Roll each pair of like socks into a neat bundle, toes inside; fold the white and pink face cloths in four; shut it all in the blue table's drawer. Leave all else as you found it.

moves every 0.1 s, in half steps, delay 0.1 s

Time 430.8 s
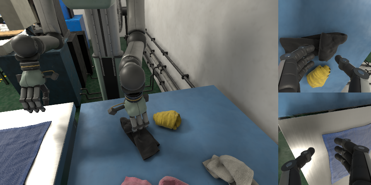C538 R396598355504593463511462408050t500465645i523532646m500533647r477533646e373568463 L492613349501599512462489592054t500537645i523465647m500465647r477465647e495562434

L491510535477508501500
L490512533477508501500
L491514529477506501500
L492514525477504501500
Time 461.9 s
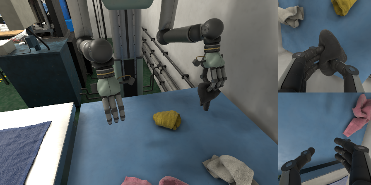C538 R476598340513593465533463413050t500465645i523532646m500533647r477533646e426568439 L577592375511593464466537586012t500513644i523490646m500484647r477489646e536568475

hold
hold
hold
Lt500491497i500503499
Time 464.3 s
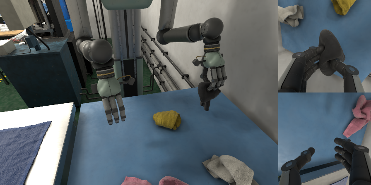C538 R475598340513593465533462413050t500465645i523532646m500533647r477533646e426568438 L575592375512593464466537586012t500514644i523490646m500484648r477489646e536568475

Lt500494498
hold
hold
Lr500502499
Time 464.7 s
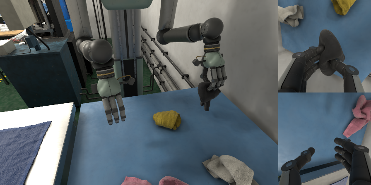C538 R475598340513593465533462413050t500465645i523532646m500533647r477533646e426568438 L575592375512593464466537586012t500514645i523490646m500485648r477489646e536568475

hold
Li500501499m500507497
Lm500507498
hold
Li500502499
Lt500493497
hold
L509502498500498500500
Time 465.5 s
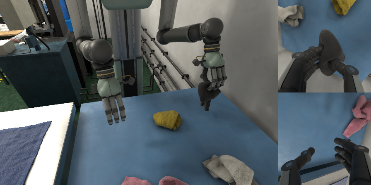C538 R475598340513593465533462413050t500465645i523532646m500533647r477533646e426568438 L575592375512593464466537586012t500514645i523490646m500485648r477489646e536568475

L523506492498494499500
L532510488498492499500m500508497r500503499
L537512487498490499500
L535512487498490499500i500503499
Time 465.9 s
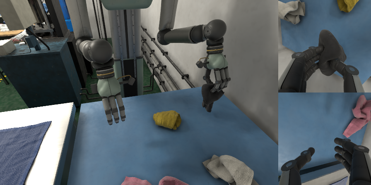C538 R475598340513593465533462413050t500465645i523532646m500533647r477533646e426568438 L581594373513592464462538584012t500514645i523490646m500485648r477489646e537568472

L534510488498490499500t500493497
L534510488498490499500
L535510487498492499500t500492497
L535512487499492498500
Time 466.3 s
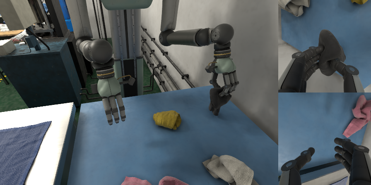C538 R475598340513593465533462413050t500465645i523532646m500533647r477533646e426568438 L588596370516592464456539581012t500514645i523490646m500485648r477489646e540568468

L535510487497490497500
L530514489496492499500
L526518488496494499500
L516524486
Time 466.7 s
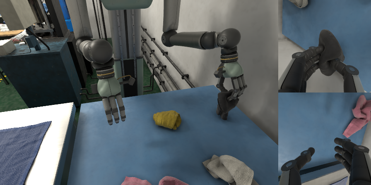C538 R475598340513593465533462413050t500465645i523532646m500533647r477533646e426568438 L596600367519591464452541578011t500514645i523490646m500485648r477489646e542568465

L512530485497498497500
L507532488
L504532493496500499500
L498532501496500499500
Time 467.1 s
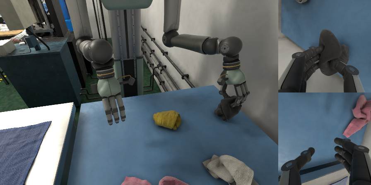C538 R475598340513593465533462413050t500465645i523532646m500533647r477533646e426568438 L598607363520590463451543576011t500514645i523490646m500485648r477489646e543568464

L490532514
L487528525t500493497
L484524529500500500500
L483522531502500501500
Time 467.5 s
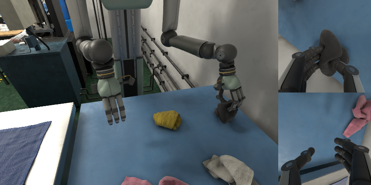C538 R475598340513593465533462413050t500465645i523532646m500533647r477533646e426568438 L597613366521590461451544576011t500514644i523490646m500485648r477489646e540568468

L483518531
L482518535502500501500
L480516534503500503500t500492497
L480514534503500503500
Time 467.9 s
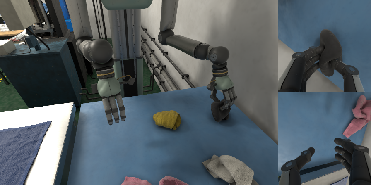C538 R475598340513593465533462413050t500465645i523532646m500533647r477533646e426568438 L593618373520591463451542577011t500514644i523490646m500485648r477489646e537568474

L481514532504500501500
L482512535504500501500
L482510537
L482508537503500503500
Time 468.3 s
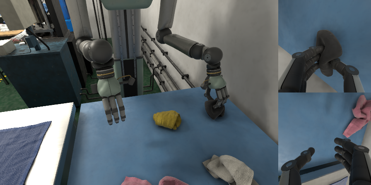C538 R475598340513593465533462413050t500465645i523532646m500533647r477533646e426568438 L589621380519592465451539578011t500513644i523490646m500485648r477489646e533567480

L480508536505500503500
L480506536505500503500
L480502536505500503500
L484500527
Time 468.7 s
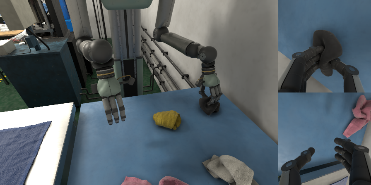C538 R475598340513593465533462413050t500465645i523532646m500533647r477533646e426568438 L585623388517593468450536579011t500514645i523490646m500485648r477489646e530566485

L493500512502500501500
hold
hold
L499500502
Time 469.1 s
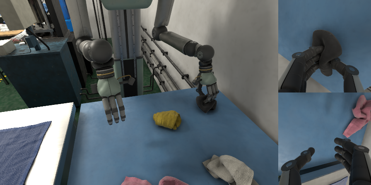C538 R475598340513593465533462413050t500465645i523532646m500533647r477533646e426568438 L584623390516594470450534579011t500514645i523490646m500485648r477489646e530566487

hold
hold
L501500504
hold
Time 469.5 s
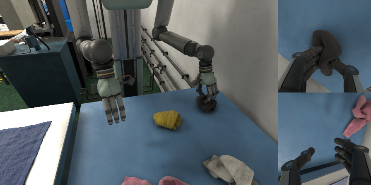C538 R475598340513593465533462413050t500465645i523532646m500533647r477533646e426568438 L584623390516594470450534579011t500514645i523490646m500485648r477489646e530566487

hold
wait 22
L501492498509500505500
L502486494518500511500
L505484491524500513500t500492497
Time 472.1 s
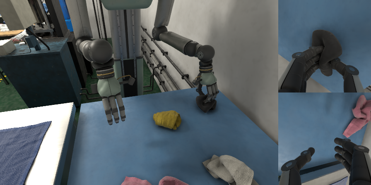C538 R474598340513593465533462413050t500465645i523532646m500533647r477533646e426568438 L584622390514595474449530581011t500514645i523490646m500485648r477489646e532567483

L506486491524500513500
L507488488522500512500
L509490484522498512500
L511490482524498513500
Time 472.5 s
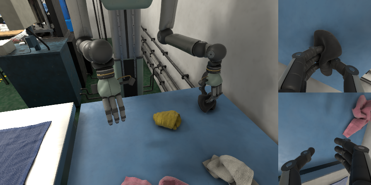C538 R475598340513593465533462413050t500465645i523532646m500533647r477533646e426568438 L585620388505599490447511584011t500514645i523490646m500485647r477489646e540568471

L511492482524500513500
L512494480522500512500t500493497
L510496480522500512500
L510498480522500512500
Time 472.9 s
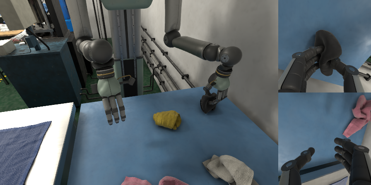C538 R475598340513593465533462413050t500465645i523532646m500533647r477533646e426568438 L588619384496600507447492584011t500514645i523490646m500485647r477489646e548567457

L512498478522500510500
L512500478522500510500t500492497
L512502478522500512500
L510504478522500512500
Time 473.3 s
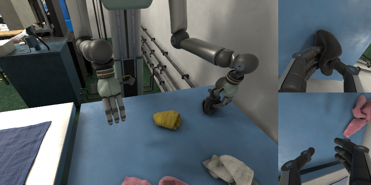C538 R475598340513593465533462413050t500465645i523532646m500533647r477533646e426568439 L590619379487596524448473581011t500514645i523490646m500485647r477489646e556563444

L512504480522500512500
L509504482522500512500
L509504484522500512500
L505504489522500512500
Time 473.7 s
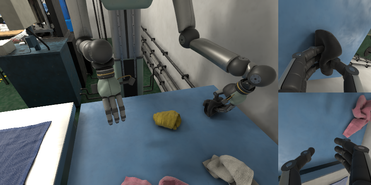C538 R475598340513593465533462413050t500465645i523532646m500533647r477533646e426568439 L592620375478589540452455575011t500514645i523490646m500486647r477489646e563555429

L503504495522500512500
L501506498522500510500
L500504500520500510500
L499500502511500507500
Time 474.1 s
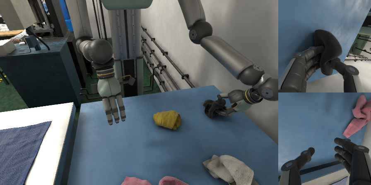C538 R475598340513593465533462413050t500465645i523532646m500533647r477533646e426568439 L593622373471579554457439566011t500514645i523491646m500486647r477490646e570543416

L497498503503500503500
hold
hold
hold
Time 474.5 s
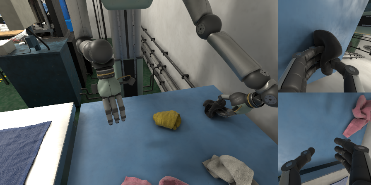C538 R475598340513593465533462413050t500465645i523532646m500533647r477533646e425568439 L593622373469576557458436564011t500514645i523491645m500486647r477490646e572540414

hold
L497496503
L495496503
hold
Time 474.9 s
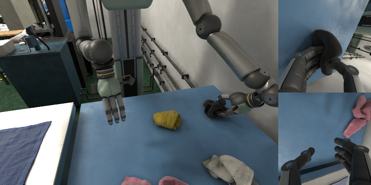C538 R475598340513593465533462413050t500465645i523532646m500533647r477533646e426568439 L593622373469577557458436564011t500514645i523491645m500486647r477490646e571541414

hold
hold
L501490496489500493500
L505482489480500488500
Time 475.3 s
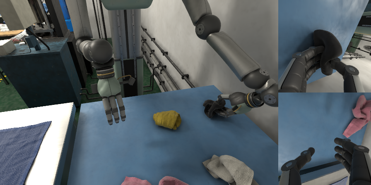C538 R475598340513593465533462413050t500465645i523532646m500533647r477533646e426568439 L593621373471579554457439566011t500514645i523491645m500486647r477490646e570544416

L505478489476500487500
L506478487476500487500
L506480487476500487500
L505480489476500487500
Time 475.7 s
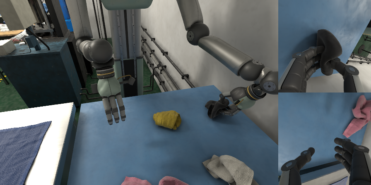C538 R475598340513593465533462413050t500465645i523532646m500533647r477533646e426568439 L595617369479589539452455575011t500514645i523491646m500486647r477490646e565552426

L502480492476500487500
L501478496476500487500t500493497
L501476498476500487500
L500478500476500487500
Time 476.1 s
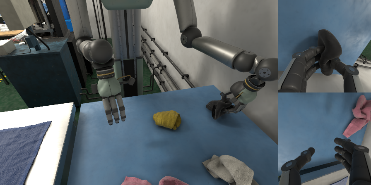C538 R475598340513593465533462413050t500465645i523532646m500533647r477533646e426568439 L596613367488597522448475582011t500514645i523490646m500485647r477490646e560558435

L500478500476502487500
L501478498476500487500
L502484494476500487500
L503490490476500487500
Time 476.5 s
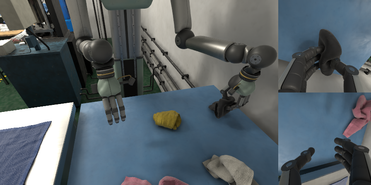C538 R475598340513593465533462413050t500465645i523532646m500533647r477533646e426568439 L597609366497600505447494585011t500513644i523490646m500485648r477490646e556562443

L506492487476500487500
L507494488476500487500
L507496489476500487500
L506494487475500485500
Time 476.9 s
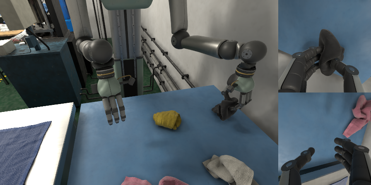C538 R475598340513593465533462413050t500465645i523532646m500533647r477533646e426568439 L599608363506599487447514584011t500513644i523490646m500485648r477490646e552565449

L506494487477500486500
L506496487476500487500
L506498487476500487500
L507502488475500487500
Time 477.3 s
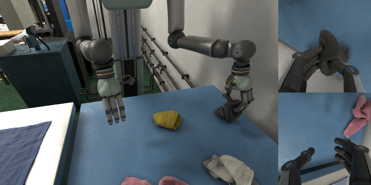C538 R475598340513593465533462413050t500465645i523532646m500533647r477533646e426568439 L601608359516594470450534580011t500513644i523490646m500485648r477490646e549567455

L508506486475500487500
L506508485476500487500
L506508485476500487500
L505510489476500487500
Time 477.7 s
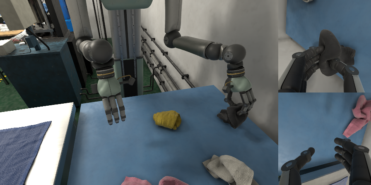C538 R475598340513593465533462413050t500465645i523532646m500533647r477533646e426568438 L603609355524585454453552572011t500513644i523490646m500485648r477490646e544568460

L500516500484500491500
L495524511
L491526516
L488528520
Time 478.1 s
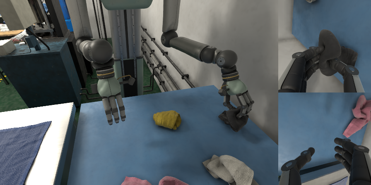C538 R475598340513593465533462413050t500465645i523532646m500533647r477533646e426568438 L602614356527581448455558568011t500513644i523490646m500485648r477490646e541568465

L487524524502500501500
L487518525506500502500
L486516527507500504500
L486516527507500504500
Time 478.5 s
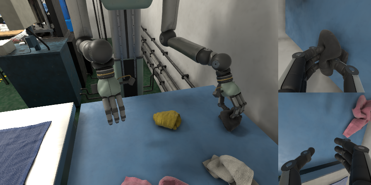C538 R475598340513593465533462413050t500465645i523532646m500533647r477533646e426568438 L600619361526583451455555570011t500513644i523490646m500485648r477490646e539568468

L484516529507500504500
L484516529509500505500
L484514529509500505500
L484512527509500505500
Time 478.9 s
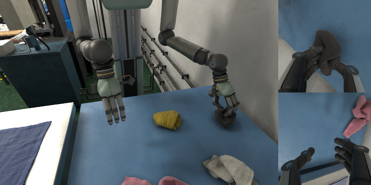C538 R475598340513593465533462413050t500465645i523532646m500533647r477533646e426568438 L597623367524587457453549573011t500513644i523490646m500485648r477489646e538568471

L489506518t500493497
L496502507
hold
hold
L499498502509500505500
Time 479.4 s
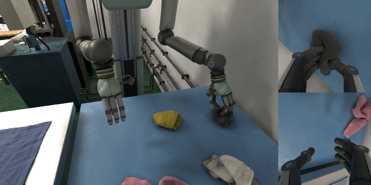C538 R475598340513593465533462413050t500465645i523532646m500533647r477533646e426568438 L595624369523588458452547574011t500513644i523490646m500485648r477489646e538568472

L497496503518500511500
L497494503522500512500
L498494506522500512500
L498494506522500512500
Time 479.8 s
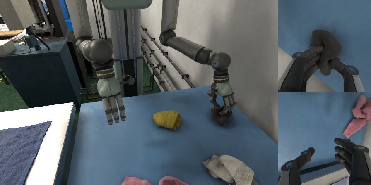C538 R475598340513593465533462413050t500465645i523532646m500533647r477533646e426568438 L595623370516594470450534579011t500513644i523490646m500485647r477489646e542568466

L498494506522500512500t500492497r500503499
L499496504522500512500
L497496503522500512500
L497496503522500512500
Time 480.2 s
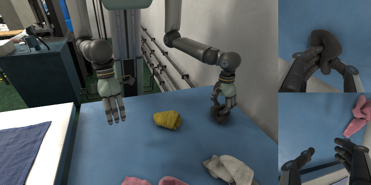C538 R475598340513593465533462413050t500465645i523532646m500533647r477533646e426568438 L594623371508599485447517583011t500514645i523491646m500486647r477490646e547567458

L499496504522500510500
L499494504522500510500
L497496503522500512500
L499496504522500512500t500492497
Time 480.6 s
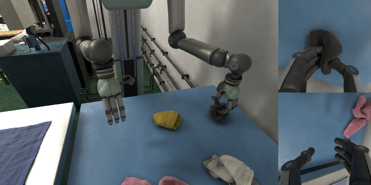C538 R475598340513593465533462413050t500465645i523532646m500533647r477533646e426568439 L594622372500600501447499585010t500514645i523491645m500486647r477490646e552565450

L499496504522500512500
L497498503522500512500
L498498501522500512500r500501499
L499498502522500512500t500493497
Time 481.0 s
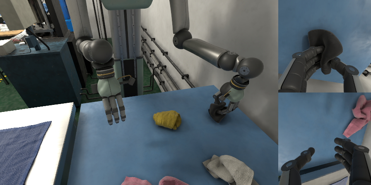C538 R475598340513593465533462413050t500465645i523532646m500533647r477533646e426568439 L594622372490598518448480583010t500514645i523491645m500486647r477490646e557562441

L497498503522500512500
L497498503522500510500r500501500
L499500502522500510500t500492497
L499502502520500512500r500502500
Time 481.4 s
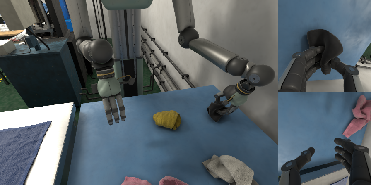C538 R475598340513593465533462413050t500465645i523532646m500533647r477533646e426568439 L593622373483593534450462578010t500514645i523491645m500486647r477490645e562557432

L498500501520500512500
L499500502520500512500
L500502500522500512500
L498502499520500510500t500493497i500501500r500501500
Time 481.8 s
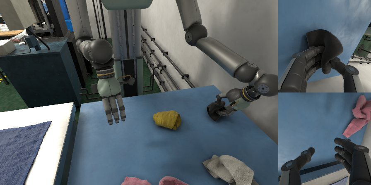C538 R475598340513593465533462413050t500465645i523532646m500533647r477533646e426568439 L593622373474584547454446571010t500514645i523491645m500487647r477491646e567548421

L500502500518500509500m500505499
L499500504512500507500
hold
Lt500494498
